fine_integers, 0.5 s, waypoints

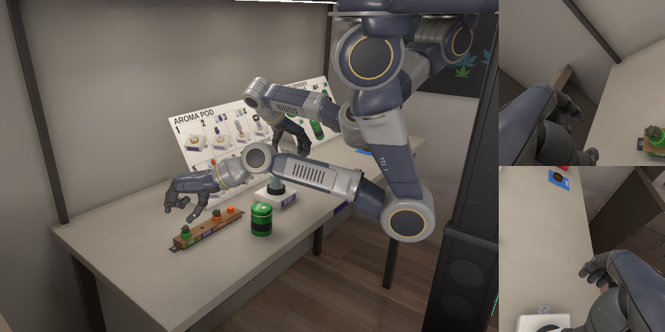R 435 -78 147, 5 -4 -100, -44 -90 1, 73, tips 15 3 124, 22 91 126, 4 91 125, -13 91 121, -28 91 108. L 421 363 131, 29 28 -92, -78 -49 -40, 24, tips 15 -20 124, 15 -74 126, 6 -44 74, -10 -40 66, -21 -39 60. Base. Camera -186 794 550, 62 -69 -39, -75 -67 -1
43530,-7819,14664,30323,-7049,922,7295,1459,276,12417,2154,9082,12562,377,9061,12544,-1255,9102,12134,-2762,9125,10839,42060,36277,13066,-24086,13063,-1717,2358,1489,-2017,12420,1513,-7384,12555,646,-4366,7410,-965,-4028,6582,-2105,-3879,5964,0,0,0

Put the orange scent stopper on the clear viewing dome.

42285,-15330,14856,30469,-1493,2409,7319,1444,220,12418,2151,9099,12561,380,9071,12543,-1252,9119,12133,-2692,9294,10785,43383,30536,12071,-23244,14938,-165,2370,1479,-2035,12419,1498,-7433,12552,570,-4390,7345,-968,-4024,6493,-2082,-3872,5970,-12,-10,0
